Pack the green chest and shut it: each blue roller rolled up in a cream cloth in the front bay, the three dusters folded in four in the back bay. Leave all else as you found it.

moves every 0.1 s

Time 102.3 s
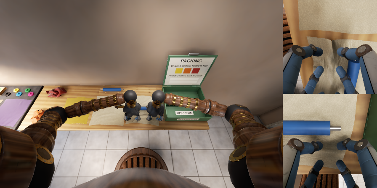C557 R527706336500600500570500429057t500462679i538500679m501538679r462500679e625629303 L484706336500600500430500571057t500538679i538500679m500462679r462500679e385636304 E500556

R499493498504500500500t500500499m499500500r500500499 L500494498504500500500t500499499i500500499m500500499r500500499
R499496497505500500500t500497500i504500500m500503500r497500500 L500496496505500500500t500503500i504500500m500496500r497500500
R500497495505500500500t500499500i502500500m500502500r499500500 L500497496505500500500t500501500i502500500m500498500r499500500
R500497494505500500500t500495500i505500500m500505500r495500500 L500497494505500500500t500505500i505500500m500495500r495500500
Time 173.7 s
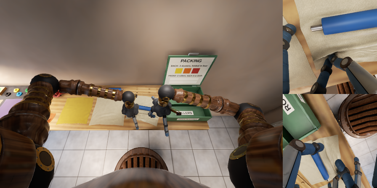C557 R532681326500600500403500475049t500466678i646500657m500534679r357500660e633623302 L481710337500600500591500541000t500509682i615500677m500497680r384500677e385601331 E500556

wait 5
R500500500
hold
R500500499
hold
L499503500
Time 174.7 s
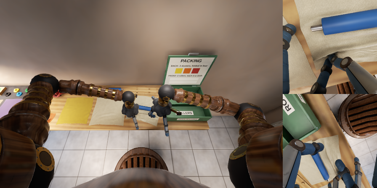C557 R533681326500600500403500475049t500466679i646500657m500534679r357500660e633623302 L481710337500600500591500541000t500509682i615500677m500497680r384500677e385601331 E500556

L499499499
L500495499
L500489498t500471483
L500486497t500474485m500532478
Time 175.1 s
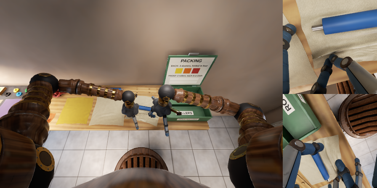C557 R533681326500600500403500475049t500466679i646500657m500534679r357500660e633623301 L481708337500600500591500542000t500511682i615500677m500498680r384500677e384600331 E500556

L499488498t500478487i508500496m500520488r493500496
L500491498t500487492i521500489m500510494r483500491
L500495499500496500500t500500497i524500486m500492499r472500482e498504497
L500498500500492500500t500496497i519500487m500496500r477500484
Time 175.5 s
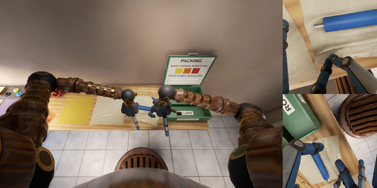C557 R533681326500600500403500475049t500466679i646500657m500534679r357500660e633623301 L481704337500600500590500544000t500511682i633500668m500496681r368500669e383599331 E500556

L500499501500490500500t500503498i511500491m500496496r489500491
L500499502500490500500t500499498i508500493m500497498r495500495
L501500502500490500500t500505499m500492499r496500496
L501500503500491500500t500500499m500496500r497500497
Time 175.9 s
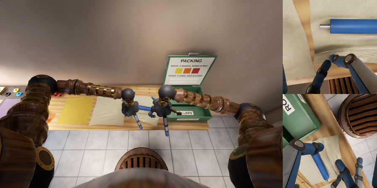C557 R533681326500600500403500475049t500466679i646500657m500534679r357500660e633623301 L481704338500600500582500557001t500511679i645500658m500491678r359500662e383602329 E500556

L500499503500491500500t500505500m500492501
L500499503500490500500t500502500m500497501r497500497
L501499503500490500500t500507500m500492500r497500497
L501500503500491500500t500502500m500498500r493500494
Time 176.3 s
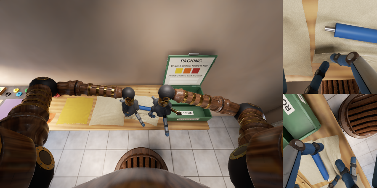C557 R533681326500600500403500475049t500466679i646500657m500534679r357500660e633623301 L482704339500600500573500568012t500516679i646500657m500484679r361500663e382604328 E500556

L500500503501491500500t500507500m500493500r493500494
L500499503501490500500t500502500m500497500
L500499501500490500500t500507500m500492500
L500500500500491500500t500510500m500489500
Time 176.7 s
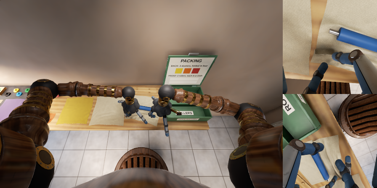C557 R533681326500600500403500475049t500466679i646500657m500534679r357500660e633623301 L482704341500600500562500578023t500522679i646500657m500479679r354500658e382607326 E500556

L500502499500495500500
L500504499
L500507499
L500509499
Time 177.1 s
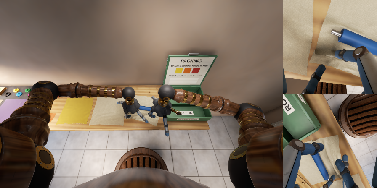C557 R533681326500600500403500475049t500466679i646500657m500534679r357500660e633623301 L482706341500600500558500581042t500531679i646500657m500469679r354500658e382608326 E500556

L500511499
L500511499
L500509499
L500507499
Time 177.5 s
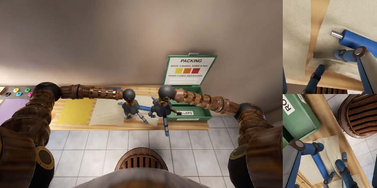C557 R533681326500600500403500475049t500466679i646500657m500534679r357500660e633623301 L482710341500600500558500581042t500531679i646500657m500469679r354500658e383610325 E500556

L499504499
hold
hold
Lt500499501m500501501
Lt500497499i499500501m500504499r501500501
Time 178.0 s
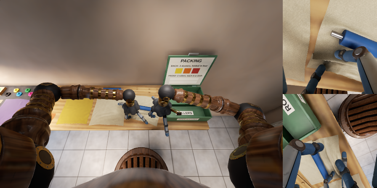C557 R533681326500600500403500475049t500466679i646500657m500534679r357500660e633623301 L482711341500600500559500581040t500530679i646500657m500470678r354500658e383611325 E500556

Lt500493497i493500506m500510496r504500504
Lt500490496m500514494r509500507
Lt500493497i492500506m500509496r509500508
Lt500506503i505500496m500493504r496500496
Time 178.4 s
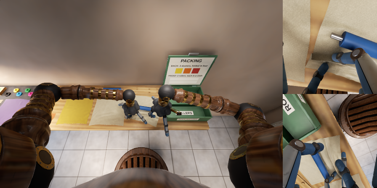C557 R533681326500600500403500475049t500466679i646500657m500534679r357500660e633623301 L482712341500600500558500581019t500521675i638500664m500482674r362500664e383611325 E500556

L500499499t500507504m500490505
hold
Lt500502501m500499501
Lt500497499i498500502m500507498r503500503
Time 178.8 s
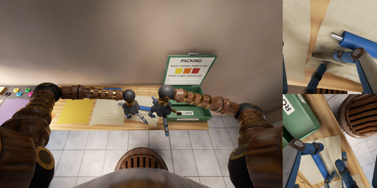C557 R533681326500600500403500475049t500466679i646500657m500534679r357500660e633623301 L482711341500600500558500581032t500525678i646500657m500474678r354500658e383611325 E500556

Lt500493497i493500506m500512495r507500506
Lt500492496i490500508m500513494r508500506
Li491500507r508500506
Lt500497499i492500506m500505498r508500506
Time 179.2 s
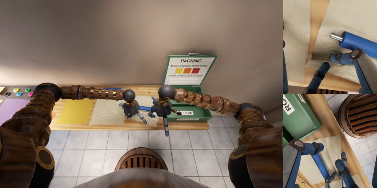C557 R533681326500600500403500475049t500466679i646500657m500534679r357500660e633623301 L482712341500600500558500581011t500518674i636500666m500487672r363500665e383611325 E500556

Lt500508505i509500493m500489506r491500493
Lt500506504i509500493m500492505r491500493
Lt500505504i510500492m500490506r490500492
Lt500501501i503500497m500499501r497500497
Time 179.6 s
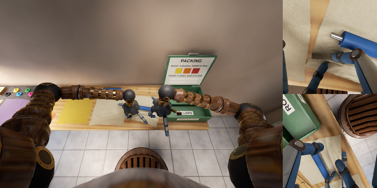C557 R533681326500600500403500475049t500466679i646500657m500534679r357500660e633623301 L482711341500600500558500581023t500521677i644500659m500479678r355500658e383611325 E500556

Lt500497499i499500501m500506497r504500504
Lt500493497i494500505m500513494r508500506
Lt500493496i492500506m500512494r508500506
Li491500507r508500506
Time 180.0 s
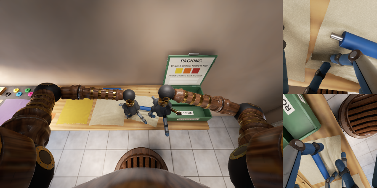C557 R533681326500600500403500475049t500466679i646500657m500534679r357500660e633623301 L482712341500600500558500581005t500515674i637500665m500490672r363500665e383611325 E500556

Lt500505504i508500493m500491506r492500493
Lt500507504i510500492m500491505r491500493
Lt500502502i505500496m500498502r496500497
Lt500495497i495500504m500510495r507500506
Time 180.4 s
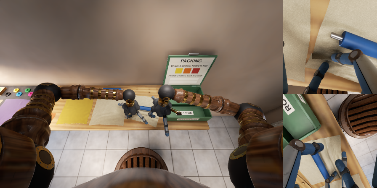C557 R533681326500600500403500475049t500466679i646500657m500534679r357500660e633623301 L482711341500600500558500581014t500518677i643500660m500485676r357500660e383611325 E500556

Lt500493497i492500507r508500506
Li492500506r508500506
Lt500506504i507500494m500490506r492500493
Lt500506504m500492505r490500492
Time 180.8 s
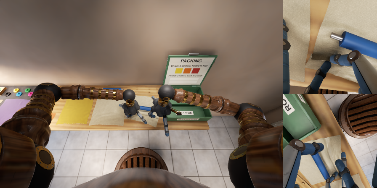C557 R533681326500600500403500475049t500466679i646500657m500534679r357500660e633623301 L482712341500600500558500581003t500514675i635500667m500492673r364500665e383611325 E500556

Lt500501501i508500493m500499501r496500497
Lt500503502i505500496m500495502r496500497
Lm500497502
Lt500499500i500500499m500501500r500500499
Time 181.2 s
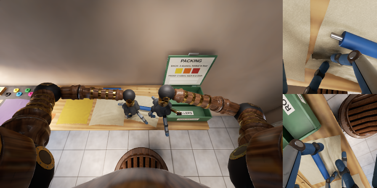C557 R533681326500600500403500475049t500466679i646500657m500534679r357500660e633623301 L482711341500600500558500581013t500517677i645500659m500485677r354500658e383611325 E500556

Lt500495497i494500505m500509495r505500504
L500500499t500493496i492500506m500512493r508500506
Lt500494497i492500506r508500506
L500498499i492500506m500505498r508500506
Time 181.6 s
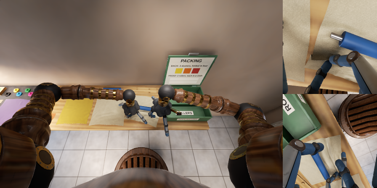C557 R533681326500600500403500475049t500466679i646500657m500534679r357500660e633623301 L482711341500600500558500581000t500511675i636500665m500494672r363500665e384611325 E500556

Li492500505m500503499r508500505
L500498499i492500505r508500505
Li492500505m500503498r508500505
L499498499t500497499i492500505r508500505
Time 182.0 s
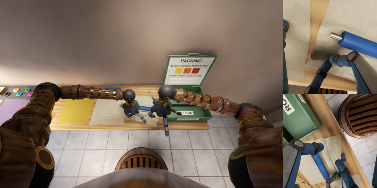C557 R533681326500600500403500475049t500466679i646500657m500534679r357500660e633623301 L482711341500600500558500581000t500511675i627500671m500494673r372500671e383611325 E500556

Li491500505r508500505
L500499499i491500504r509500504
Li493500503m500503499r508500504
L500499499r506500503
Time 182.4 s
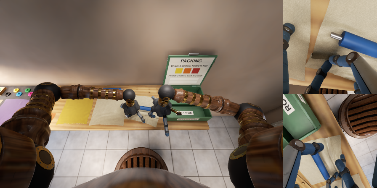C557 R533681326500600500403500475049t500466679i646500657m500534679r357500660e633623301 L482711341500600500558500581000t500511675i617500676m500494673r382500676e383610325 E500556

hold
Lt500497498i499500501m500504498
Lt500505504i529500481m500492506r470500481
Lt500502504m500495506
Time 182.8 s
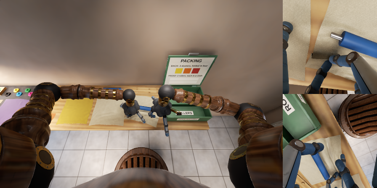C557 R533681326500600500403500475049t500466679i646500657m500534679r357500660e633623301 L482711341500600500558500581002t500513677i630500669m500492676r369500669e383610325 E500556

Lt500501503
Lt500496501i509500493m500502502
Lt500495500m500505500
Lt500495500m500507501
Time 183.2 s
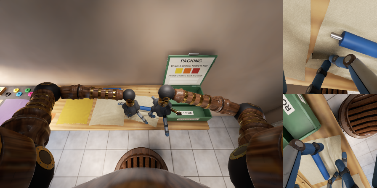C557 R533681326500600500403500475049t500466679i646500657m500534679r357500660e633623301 L482711341500600500558500581000t500510679i646500657m500491680r355500658e383610325 E500556

Lt500494500m500507501
Lt500494500m500507500
Lt500493500m500502498
Lt500492496i499500501m500509495
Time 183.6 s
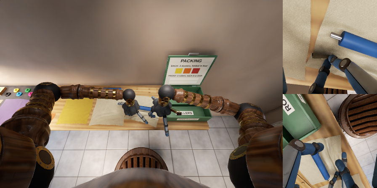C557 R533681326500600500403500475049t500466679i646500657m500534679r357500660e633623301 L482710341500600500558500581000t500508682i646500657m500493682r355500658e383610325 E500556

Lt500488492i494500505m500516492r503500503
Lt500487490i492500506m500523488r508500507
Li492500506r509500508
Li492500506r509500507
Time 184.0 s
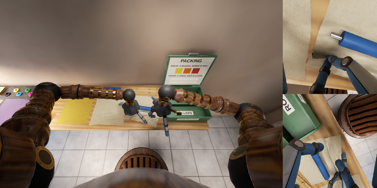C557 R533681326500600500403500475049t500466679i646500657m500534679r357500660e633623301 L482710341500600500558500581000t500508680i638500664m500494682r362500665e383610325 E500556

L500500499t500486492i492500506r509500506
L500498499i492500505r507500505
L499497499i492500505r508500505
L499495499i492500505r508500505
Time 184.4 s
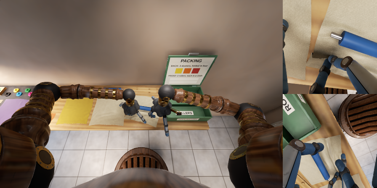C557 R533681326500600500403500475049t500466679i646500657m500534679r357500660e633623301 L482710341500600500558500581000t500508680i628500670m500494682r372500671e383610325 E500556

L500493499i492500505r505500503
L500493499i492500504r505500502
L499493499i491500504r503500502
L499493500i493500503r504500502
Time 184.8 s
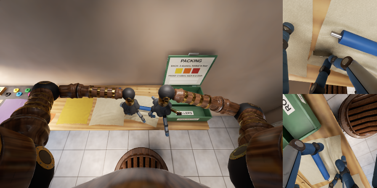C557 R533681326500600500403500475049t500466679i646500657m500534679r357500660e633623301 L482707341500600500558500581000t500508680i618500675m500494682r377500674e383609326 E500556

L499493500r504500502
L500494499t500498498i509500496m500500497r495500497
L500494499i518500490r486500491
L500495499t500497498i522500487m500501496r481500488
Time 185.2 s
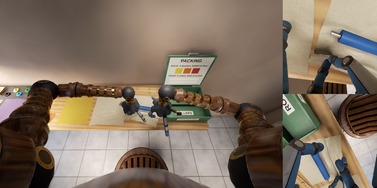C557 R533681326500600500403500475049t500466679i646500657m500534679r357500660e633623301 L482704341500600500558500581000t500508680i628500670m500492681r371500670e382607326 E500556

Lt500494497i513500492m500507495r489500492
L499499499t500496498m500506496r495500496
Lr498500499
Li501500499
hold
